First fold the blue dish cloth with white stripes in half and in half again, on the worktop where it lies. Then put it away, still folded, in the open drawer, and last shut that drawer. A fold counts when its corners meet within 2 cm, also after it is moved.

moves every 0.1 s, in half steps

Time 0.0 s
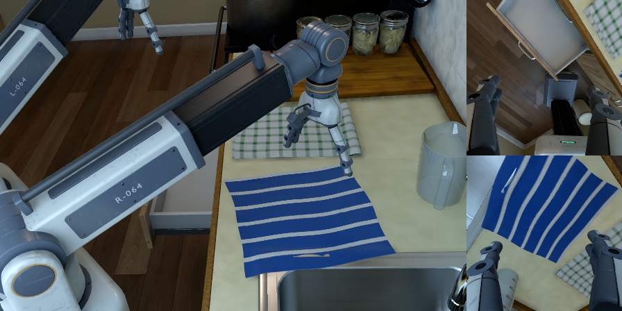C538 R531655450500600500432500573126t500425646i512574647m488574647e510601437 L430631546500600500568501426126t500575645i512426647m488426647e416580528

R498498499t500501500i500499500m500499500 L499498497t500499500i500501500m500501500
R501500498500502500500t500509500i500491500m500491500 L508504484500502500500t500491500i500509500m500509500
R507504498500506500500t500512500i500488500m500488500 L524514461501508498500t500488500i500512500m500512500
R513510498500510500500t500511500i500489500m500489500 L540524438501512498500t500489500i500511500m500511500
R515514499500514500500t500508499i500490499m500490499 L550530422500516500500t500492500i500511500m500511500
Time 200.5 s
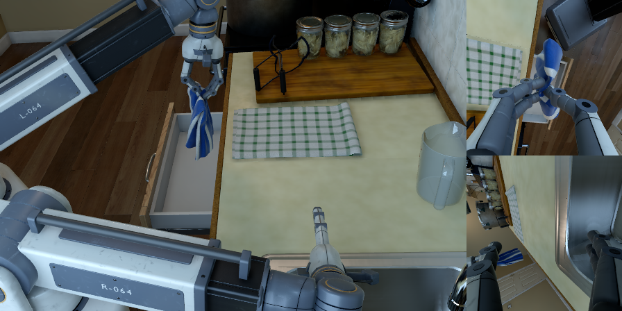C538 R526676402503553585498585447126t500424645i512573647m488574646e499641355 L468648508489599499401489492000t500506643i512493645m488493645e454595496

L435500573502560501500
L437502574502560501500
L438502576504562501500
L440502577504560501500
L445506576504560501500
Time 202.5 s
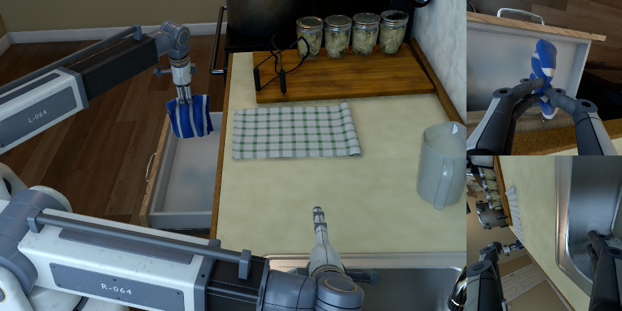C538 R525676402503553585498585447126t500424645i512573647m488574646e499641355 L449700582501597523500477597000t500506643i512493645m488493645e432637548

L504588512502508501500
L503564509502506501500
L501534504
hold
hold
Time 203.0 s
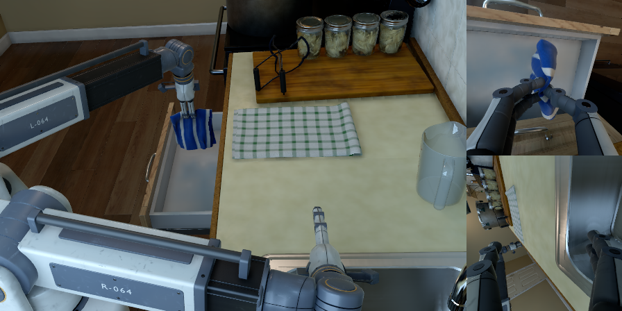C538 R525676402503553585498585447126t500424645i512573647m488574646e499641355 L450712584501597524504476597000t500506643i512493645m488493645e433649549

hold
hold
hold
hold
hold
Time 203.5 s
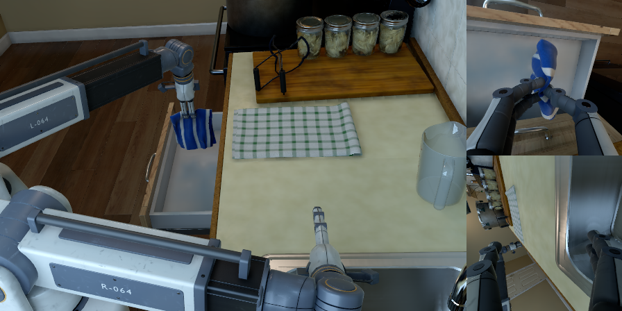C538 R525676402503553585498585447126t500424645i512573647m488574646e499641355 L450712584501597524503476597000t500506643i512493645m488493645e433649549

hold
hold
hold
hold
hold
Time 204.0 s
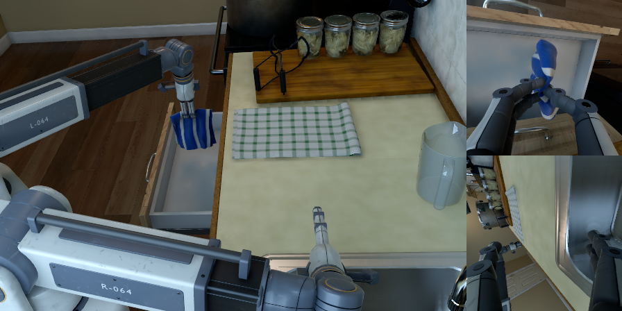C538 R525676402503553585498585447126t500424645i512573647m488574646e499641355 L450712584501597524503476597000t500506643i512493645m488493645e433649549

hold
hold
hold
hold
hold
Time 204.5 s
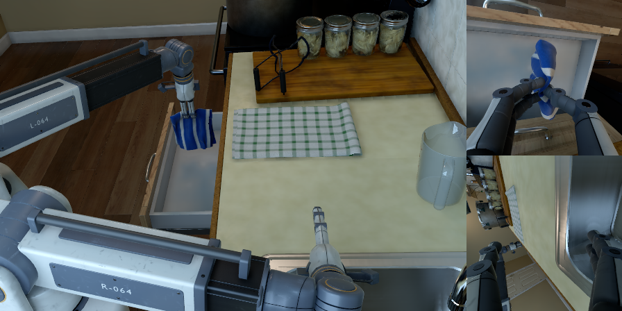C538 R525676402503553585498585447126t500424645i512573647m488574646e499641355 L450712584501597524503476597000t500506643i512493645m488493645e433649549

hold
hold
L502520494
L506544489
L508564484
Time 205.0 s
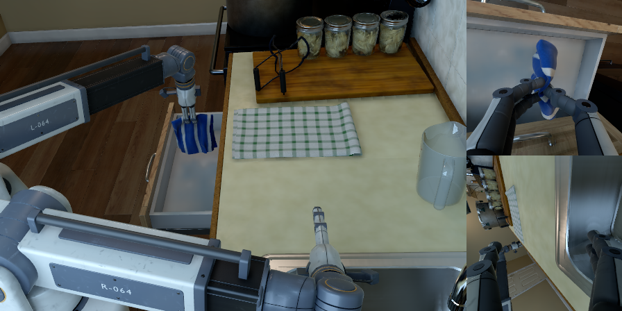C538 R525676402503553585498585447126t500424645i512573647m488574646e499641355 L451718582501597524504476597000t500506643i512493645m488493645e434653549

L507570479503500499500
L506570468
L505562460504502499500
L502552450
L498544444504500499500
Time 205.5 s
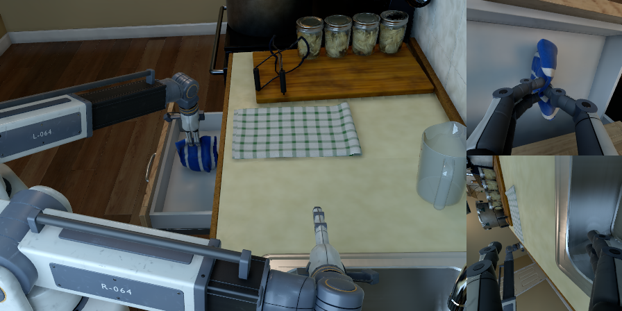C538 R525676402503553585498585447126t500424645i512573647m488574646e499641355 L452734573501596526504474596000t500506643i512493645m488493645e435667540

L495542439504500499500
L498540438506500500500
L497542440506500500500
L497542440506500500500
L496542442506500500500
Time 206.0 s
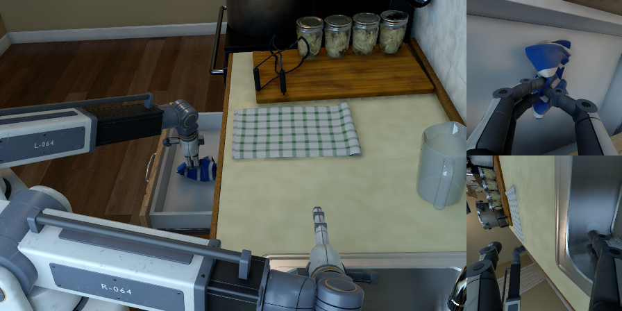C538 R525676402503553585498585447126t500424645i512573647m488574646e499641355 L451745558501595532504468595000t500506643i512493645m488493645e433677524

L496542442506500500500
L498542444506500500500
L498542449504500499500
L498542451504500499500
L497542453504500499500
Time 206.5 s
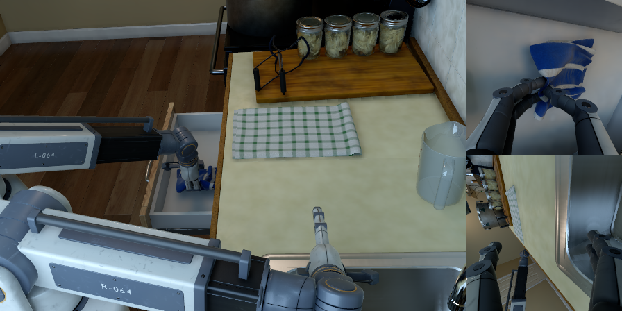C538 R525676402503553585498585447126t500424645i512573647m488574646e499641355 L451756545502593537504463593000t500506643i512493645m488493645e432686510

L498536455504500499500
L496530461
L498522463
L499516466
L499510477
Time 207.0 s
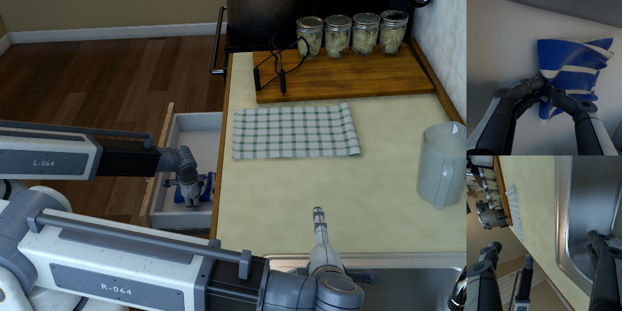C538 R525676402503553585498585447126t500424645i512573647m488574646e499641355 L450763535502593538504462592000t500506643i512493645m488493645e431693500

hold
hold
hold
hold
L499496504t500491496i500508497
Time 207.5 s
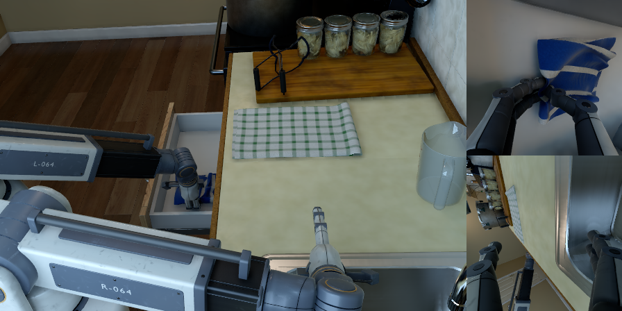C538 R525676402503553585498585447126t500424645i512573647m488574646e499641355 L450763535502593538504462592000t500506643i512493645m488493645e431693499

L498496506t500497498i500503498m500503498
L498496506t500508501i500493500m500493500
L498496506t500516502i500486501m500486501
L500494506t500517503i500484502m500485502
L500494506i500489501
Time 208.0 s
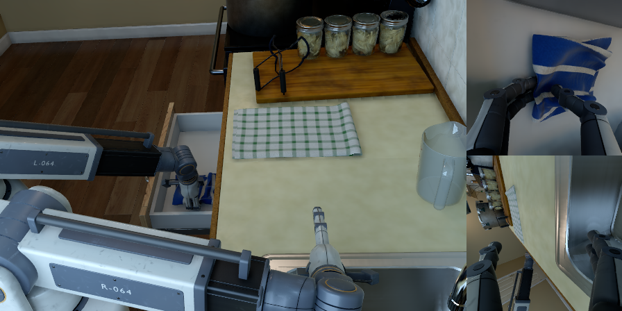C538 R525676402503553585498585447126t500424645i512573647m488574646e499641355 L450763536502593538504462592019t500519645i512483646m488483646e431693501

L500496506t500504501
L499494504t500501500m500496500
L498480499i500498501
L497462495i500500501
L500448494m500501500
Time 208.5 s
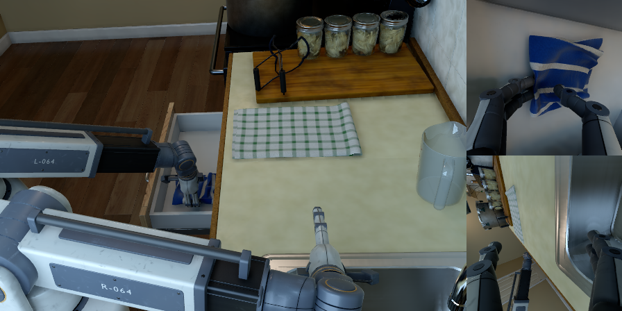C538 R525676402503553585498585447126t500424645i512573647m488574646e499641355 L450758537502593538504462593029t500523646i512477647m488477647e431690501

L504444501i500501500m500501500
L507446517494500500500
L511448535487500500500
L513454549485500499500
L514460553485500499500
